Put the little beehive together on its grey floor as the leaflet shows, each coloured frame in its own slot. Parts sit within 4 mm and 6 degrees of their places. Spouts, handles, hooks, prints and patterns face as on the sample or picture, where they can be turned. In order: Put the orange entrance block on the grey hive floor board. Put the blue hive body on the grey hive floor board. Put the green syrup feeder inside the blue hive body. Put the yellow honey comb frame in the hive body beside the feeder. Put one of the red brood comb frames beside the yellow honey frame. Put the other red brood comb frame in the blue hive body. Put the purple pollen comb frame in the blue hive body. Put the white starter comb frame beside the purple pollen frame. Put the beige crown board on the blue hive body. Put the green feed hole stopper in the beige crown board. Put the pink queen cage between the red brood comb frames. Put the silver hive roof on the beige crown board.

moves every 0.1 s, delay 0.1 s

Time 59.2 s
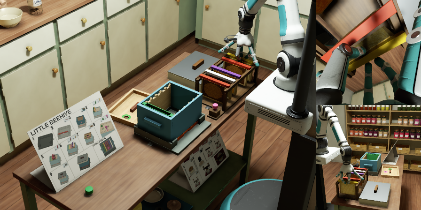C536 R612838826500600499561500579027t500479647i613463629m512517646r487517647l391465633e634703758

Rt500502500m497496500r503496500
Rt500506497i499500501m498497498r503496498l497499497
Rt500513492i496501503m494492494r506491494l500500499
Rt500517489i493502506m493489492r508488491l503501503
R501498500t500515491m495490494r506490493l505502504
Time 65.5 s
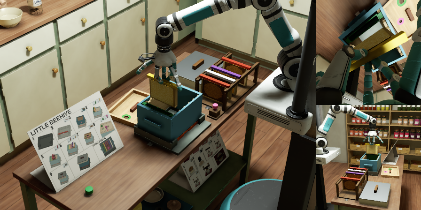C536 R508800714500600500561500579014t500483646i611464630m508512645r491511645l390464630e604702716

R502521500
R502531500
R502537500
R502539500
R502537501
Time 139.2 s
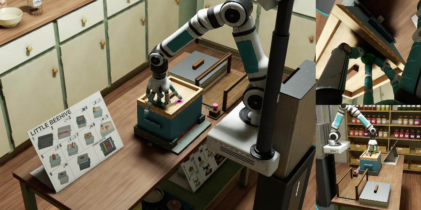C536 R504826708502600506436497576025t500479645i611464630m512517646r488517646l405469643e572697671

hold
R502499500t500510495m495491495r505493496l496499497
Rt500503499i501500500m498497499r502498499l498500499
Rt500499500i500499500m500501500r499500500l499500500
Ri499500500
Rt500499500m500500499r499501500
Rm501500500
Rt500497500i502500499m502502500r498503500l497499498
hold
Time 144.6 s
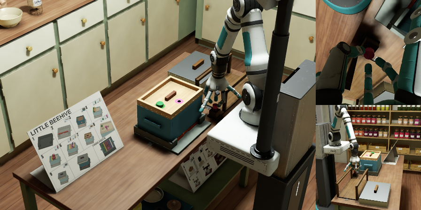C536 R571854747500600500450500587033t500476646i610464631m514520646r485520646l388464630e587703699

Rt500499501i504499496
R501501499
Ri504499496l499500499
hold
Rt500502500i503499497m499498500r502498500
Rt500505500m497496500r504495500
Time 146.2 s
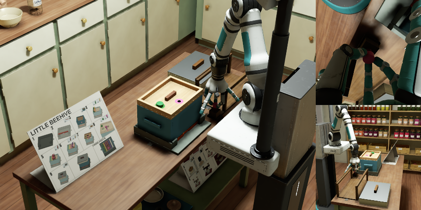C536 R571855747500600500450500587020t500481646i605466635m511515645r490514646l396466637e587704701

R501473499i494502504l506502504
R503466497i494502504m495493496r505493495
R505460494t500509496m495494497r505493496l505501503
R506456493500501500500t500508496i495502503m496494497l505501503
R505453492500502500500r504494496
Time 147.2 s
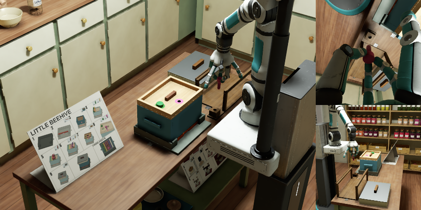C536 R572813741498600503456496590021t500481646i592470644m511515646r490514646l407470644e599692662

R482467483504514505500i498501501r503496498
R477481484505516505500t500508496m496495497r504494497l502500501
R474493486505516506500t500510495m495493496r505493496l503501501
R472500487503517506500
R471501487502517506500
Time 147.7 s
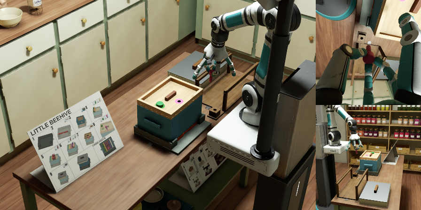C536 R561801733492599513483485597021t500482645i590471645m511516646r490515646l410471645e607693645

R471501486500517505500t500509496
R471500485498518504500t500508496
R470500486496518502500
R470501487495518501500m496494496
R471501487494517500500t500507497m496494497r504494497
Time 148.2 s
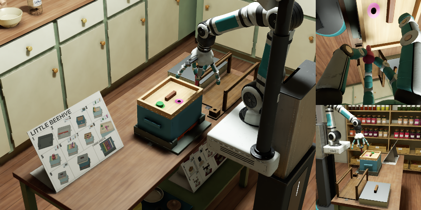C536 R545802725491599514516487598021t500482646i590471645m511515646r490515646l411471645e609693647

R472501488493517499500
R472504488492517498500m496495497
R473508488492516497500
R476515489494514497500t500506497m497496498r503495497
R481521491495511498500t500505497r503496497
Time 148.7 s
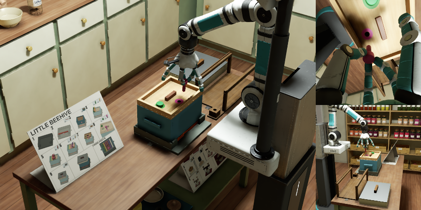C536 R530805718498600504545498589021t500481646i590471645m511515646r490515646l411471645e600692658

R489520495497507499500m498497499r503496498
R497514499t500504498i501499499l498499499
R501507500t500506497m497496497
Rm496495497r503495497l499500500
Ri499500500
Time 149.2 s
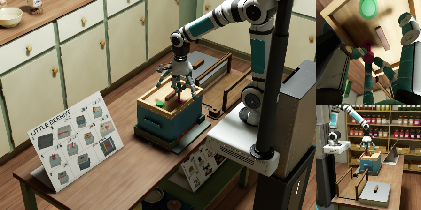C536 R525813716500600500552500585022t500481646i590471644m511516646r490515647l410471644e592692664

Rl501500501
Rr504495497
hold
Rt500507497
Rm496495497
R501499501
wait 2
Rt500506497m497496498r503495498
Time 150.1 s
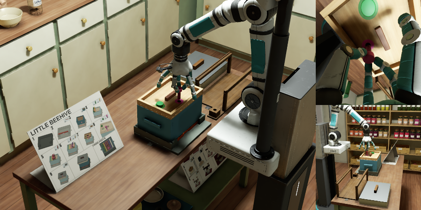C536 R525812717500600500552500585021t500481646i589471645m511516646r490515646l411471645e592692664

Ri512496493l492497495
Ri514496492r503495497l490497494
Ri513496492l490497494
Ri512496492l490497493
Ri510497492l491497493
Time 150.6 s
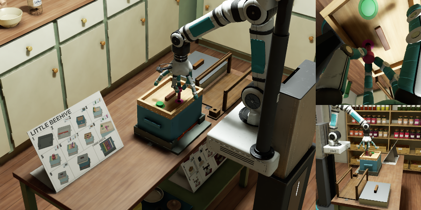C536 R525812717500600500552500585022t500481646i602467637m511516646r490515646l401468640e592692664

Ri508497493l491497493
Rl491497493
hold
hold
hold
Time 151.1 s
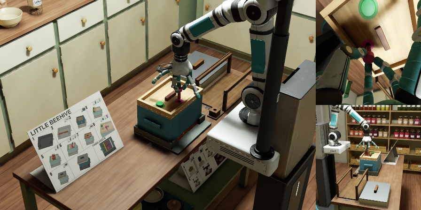C536 R525812717500600500552500585022t500481646i611464629m511516646r490515646l389464630e592692664

R502504499
R503509499500500501500
R502512499
R501513500
R501514500
R501515500
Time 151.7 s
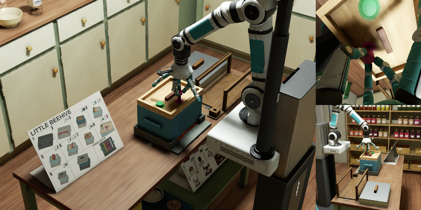C536 R526817716499600500552500585022t500481646i611464629m511516646r490515646l388464630e590693666

R501514500
R501514500
R501512501501500501500
R502510501
R502505500
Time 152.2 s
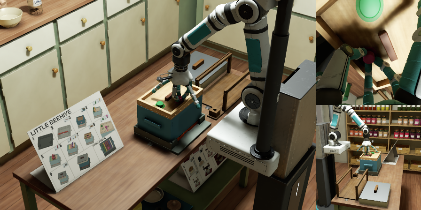C536 R526825716499600501552500585022t500481646i611464629m511516646r490515646l388464630e586694669

hold
R501499500500500500500
hold
Rt500505498m498497499r502496498l500500499
Rt500502499m499499499r501499499l500500499
Rt500499500m500501500r500501500l499500500
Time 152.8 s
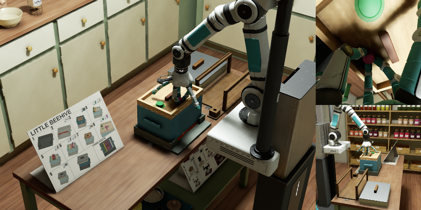C536 R526827716499600501552500585022t500481646i611464629m512516646r489515646l389464630e585694670

Rl499500500
Rt500499500m501501500r499501500
Rt500499500
Rt500497500m502502500r498502500l498499498
Rt500496500m502503500r498503500
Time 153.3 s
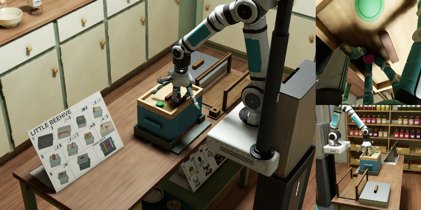C536 R526826716499600501552500585026t500479646i611464629m513517646r488516646l390464632e585694670

Rr497503500
Ri501500500r498503500l499500499
R501498500t500499500m501501500
R501494500i501500500
R501487501
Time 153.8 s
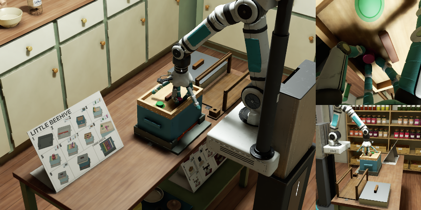C536 R526826716499600501552500585033t500475646i613463629m515520646r486520646l387463629e585694670

R502476503501499500500
R504467508502497501500
R507466519505494502500
R509471531508490503500
R510483539510487503500
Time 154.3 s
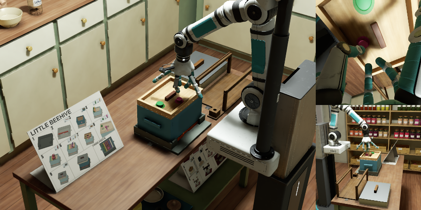C536 R527812722496600506546496588034t500475646i613463629m515520646r486520646l387464629e593692664

R511493542511486502500
R512502543512486502500
R512506543512486502500
R512509543512486501500
R512511543513486501500
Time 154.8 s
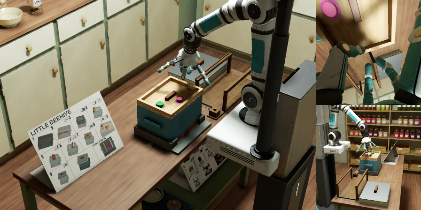C536 R533811745488596524523479595034t500475646i613463629m515520646r486520646l387464629e594692665

R512513545513486500500
R513513546512486499500
R513514549510485498500
R513514550509485497500
R513514551508485496500
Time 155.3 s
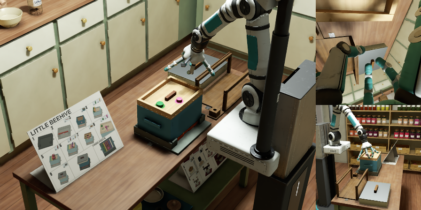C536 R539818770481590538497460592034t500475646i613463629m515520646r486520646l387464629e590694676

R513514551507485496500
R513514551505485495500
R513514550503485494500
R513513550501484494500
R513513551499484493500
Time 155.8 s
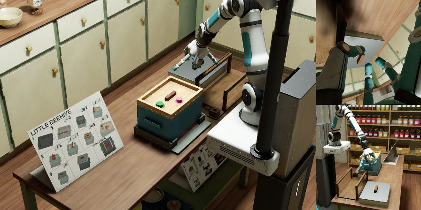C536 R546825797478589540468455583034t500475646i613463629m515520646r486520646l387464629e586702697

R513513551497484493500
R513513550496484493500
R513513549496484494500
R512514548496485494500
R511517545496486495500
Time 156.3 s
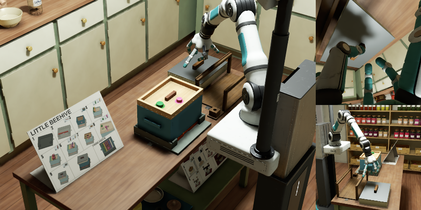C536 R553833824479594527440466572034t500475646i613463629m515520646r486520646l387464629e586719720

R510518543496486496500
R509521537496488497500
R507523531497490498500
R504520519499494499500
R502514509501497499500
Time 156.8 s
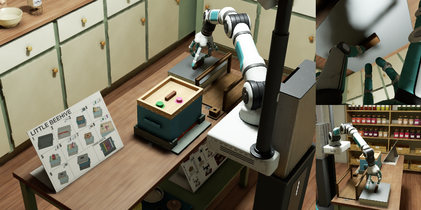C536 R558845843480597514423476559034t500475646i613463629m515520646r486520646l387464629e586747739

R501506502
hold
hold
R500499499
hold
hold
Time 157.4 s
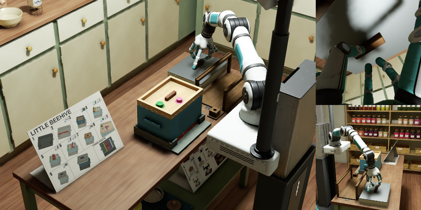C536 R558848845481597515422476558034t500475646i613463629m515520646r486520646l387464629e586753741

R500498498
R499498497
hold
hold
hold
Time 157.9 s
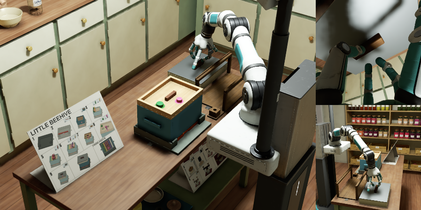C536 R558848844481597515422476558034t500475646i613463629m515520646r486520646l387464629e586753740

R500503499
R500509498
R500514498
R500515499
R500513499
R500510498
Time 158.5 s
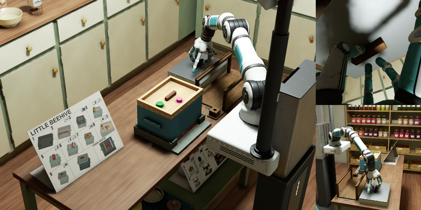C536 R557854844481597515422476558034t500475646i613463629m515520646r486520646l387464629e586756741

R500504498
hold
hold
R501499499t500501500m499499500r501499500
Rt500504500m497496500r502496500
hold
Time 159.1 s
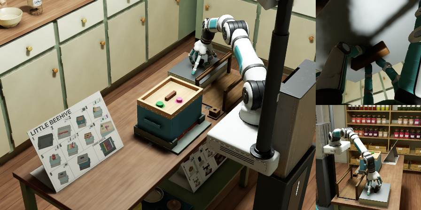C536 R558857844481597515422476558033t500476646i613463629m515520646r486520646l387464629e586757742

R500498499t500504500m497496500r503496500
Rt500504500m497496500r503496500
Rt500504500m497496500r503496500
Rt500504501m500499500r500499500
Rt500504498m497496498r503496498l501500501
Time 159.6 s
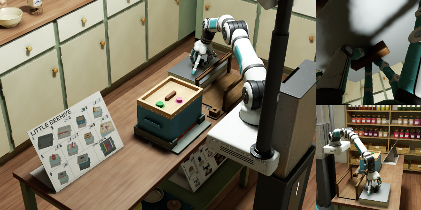C536 R557857844481597515422476558022t500481647i613463629m511516647r489516647l387464629e586757742

Rt500513492i495502504m492489492r508489492l504501504
Rt500521485i494502505m488482487r512482487l506502505
Rt500522485i494502505m488480486r512480486l506502506
Rt500522485i494502505l506502505
R500496498i494502505m492480488r508481488l506502505
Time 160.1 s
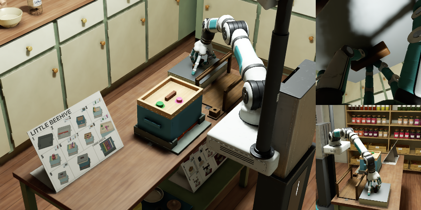C536 R557857844481597514422476558017t500484645i607465634m507515645r493515645l393465634e586758742

R500491498i494502504l506502505
R500483498i494502504r507480488l506502504
R500469499i494502504l503501502
R500457499i493502504m493481488
R500447498i493502504m494482489r506482489l503501502
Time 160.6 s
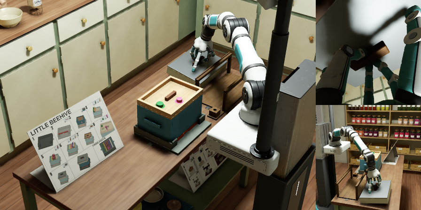C536 R557850844481597515422476558015t500483646i598468640m507513645r493513645l401468640e586754741

R500444496i493502504l504501502
R500444495i494502503m495482489
R499445494
R498445492t500524484m495481489r505482489l504501502
R496445487
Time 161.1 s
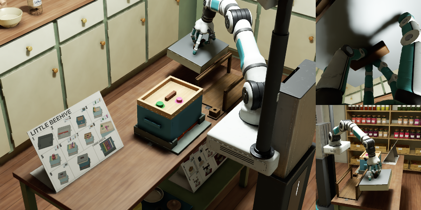C536 R557822842481597515422476558015t500483646i590471645m507513645r493513645l405469642e587741735

R493452476499500500500
R489461466t500523484m496481488r504482489l503501501
R485475455499500499500
R483485448r504481489l503501501
R483491445t500524484m497481490r504482490
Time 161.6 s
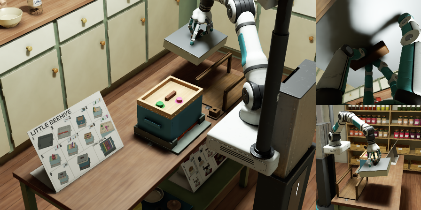C536 R551804826482597514422477558015t500482646i589471645m507512645r492512645l410470644e586722723

R483491445499500499500
R483491446
R482491446m498481489r503482490
R483491446499500499500
R483491445
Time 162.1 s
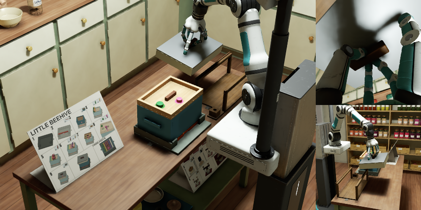C536 R541801798483598514422478559015t500482646i589471645m508512645r492512645l411471645e585705702

R483491445r502482490
R483490446499500500500
R483490446t500525483m499482490r501482491
R483491446498500499500
R483491446
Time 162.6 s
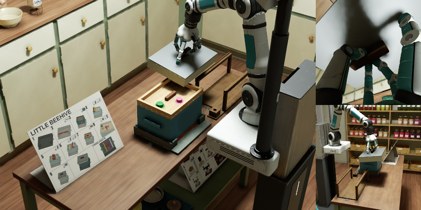C536 R531798769484598513422480559015t500482646i589471645m508512645r492512645l411471645e587696682

R483491447
R483491447499500500500
R483491447499500499500m500481491r500482491
R483492447
R484495448499500500500
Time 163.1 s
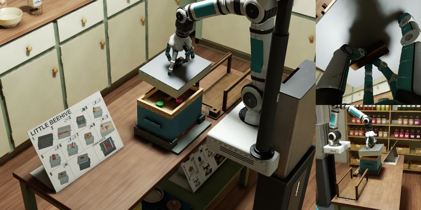C536 R521794741486598512422482559015t500482646i589471645m508512645r492512645l411471645e593692666

R487506456498500500500
R491516468
R495519483499500500500t500526482m501481490r499482491
R499514494
R501506500
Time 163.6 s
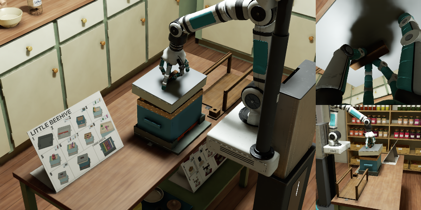C536 R515801724487599511422483560015t500482646i589471645m508512645r492512645l411471645e595692662

hold
Rm502481490r498482491
hold
hold
hold
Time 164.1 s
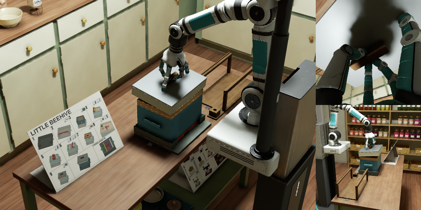C536 R515803724487599510422483560015t500482646i589471645m508512645r492512645l411471645e594692662

R502498500m503481491r497482492
R503498501
hold
hold
hold
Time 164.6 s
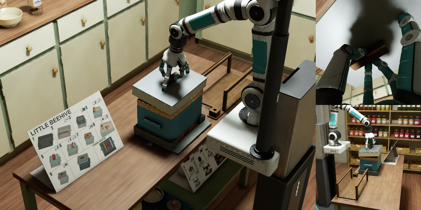C536 R516803724487599510422483560016t500482646i589471645m509512645r491512645l411471645e594692662

R502498500499500499500
R501500501498501497500
R501504502496501495500t500527481m504482491r496482492
R500507502495500494500
R501509501496500496500
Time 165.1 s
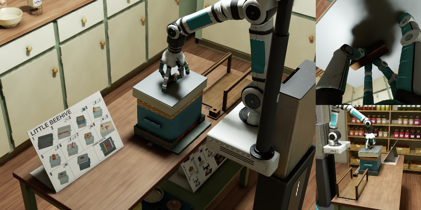C536 R516805724492599506421490561016t500482646i589471645m509512645r491512645l411471645e591692665

R501511500
R502512500
R502513500
R502512500
R502512500
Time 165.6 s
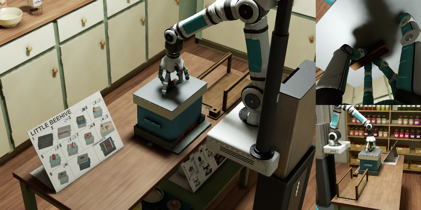C536 R516813725494600504421493561017t500482646i589471645m510512645r491512645l411471645e586694669

R502511500
R501508500
hold
hold
R502498500
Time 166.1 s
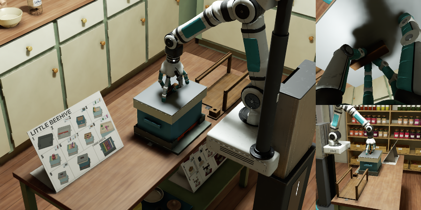C536 R516818725494600504421493561017t500482646i589471645m510512645r491512646l411471645e583694671

hold
R501500500t500521487m498488495r501488495
Rt500508496m501495498r499496498
Rt500499500m501500500r499500500
Rm501500500r499500500
Rt500499500m501500500r499500500
Rm501500500r499500500
Rt500498499m502502499r498502499
Rt500493500i508497496m506507500r494507500l492498496
Rt500488499i513496492m508512500r491512500l487496492
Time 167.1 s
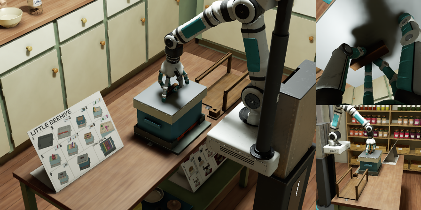C536 R516818725494600504421493561022t500479646i589471645m511514646r490514646l411471645e583694671

Rt500490500i513496492m507511501l487496492
Rt500495500i513496491m504507501r496507501l487496491
Ri509497493
R502498500i508498494l493498495
R502493500i506498496l495498496
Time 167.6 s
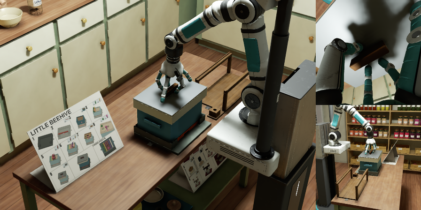C536 R516818725494600504421493561048t500468646i606466635m519525646r482525646l394466635e583694671

R502487500l495498496
R502478499500500501500i503499498
R503470499501500502500
R506464497504500505500l499500499
R508463495506500507500
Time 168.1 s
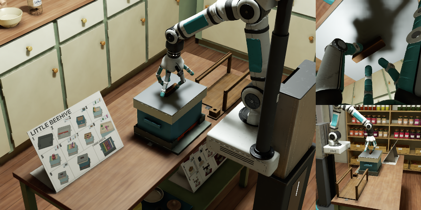C536 R516809724493600504421492561048t500468646i613463629m519525646r481526646l388463630e588693667

R510465493507500509500
R509469494507500509500
R507478496506500507500
R505487497504500504500
R502494499
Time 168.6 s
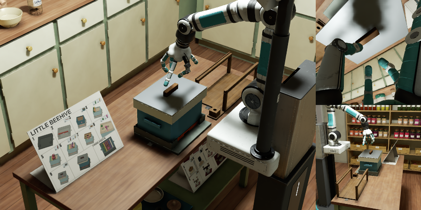C536 R519793722479596517424473559048t500468646i612464630m519525646r481526646l387464629e606692653

R501498500500500501500
hold
hold
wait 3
R500500501
hold
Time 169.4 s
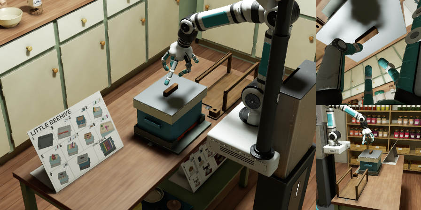C536 R520791721477596518424471559048t500468646i612464630m519525646r481526646l387464629e608692652

hold
hold
hold
hold
hold
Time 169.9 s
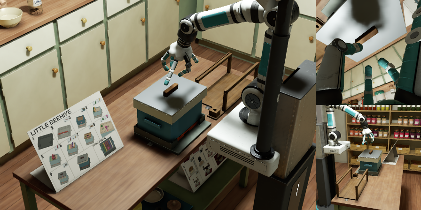C536 R519792721477596518424471559048t500468646i612464630m519525646r481526646l387464629e607692652

hold
hold
hold
hold
hold
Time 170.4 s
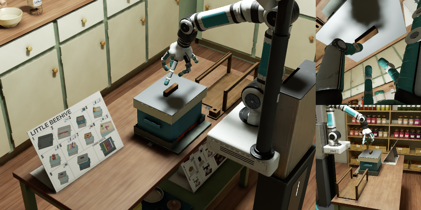C536 R520792721477596518424471559048t500468646i612464630m519525646r481526646l387464629e607692652

done
